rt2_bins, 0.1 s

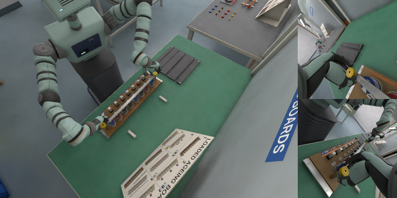R 642 -200 105, 0 0 -100, -37 93 0, 33, tips 13 16 104, 20 62 106, 5 62 105. L 553 239 106, 0 0 -100, -15 -99 0, 33, tips 13 -17 104, 20 -62 106, 5 -63 105. Base. Camera 989 -126 832, -38 26 -89, 62 78 -3

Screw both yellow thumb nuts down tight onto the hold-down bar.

0 128 128 128 128 128 128 158 128 131 128 128 126 128 128 126 128 128 128 128 128 128 128 157 128 126 128 128 131 128 128 130 128 128 128 128
